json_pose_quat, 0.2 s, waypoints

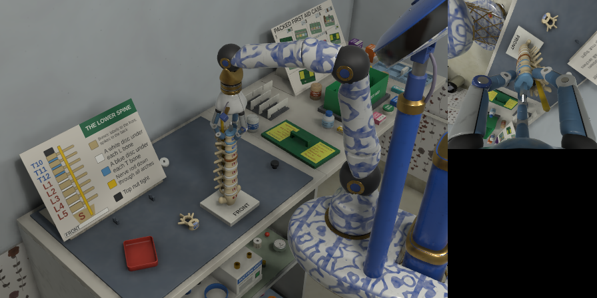R 448 45 1108, -1 0 -100, 98 -20 -1, 33, tips 0 -20 147, 24 14 147, -23 13 147. Base. Camera -268 1214 2102, 43 -67 -61, -85 -53 -1
{"arm": {"position": [0.448, 0.045, 1.108], "rotation": [0.002, -0.774, -0.634, 0.004], "gripper": 0.033, "thumb": [0.000, -0.020, 0.147], "index": [0.024, 0.014, 0.147], "middle": [-0.023, 0.013, 0.147]}, "base": [0.000, 0.000, 0.000]}

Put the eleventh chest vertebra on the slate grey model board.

{"arm": {"position": [0.448, 0.045, 1.115], "rotation": [0.004, -0.770, -0.638, 0.004], "gripper": 0.016, "thumb": [0.000, -0.014, 0.144], "index": [0.014, 0.009, 0.143], "middle": [-0.014, 0.008, 0.143]}}
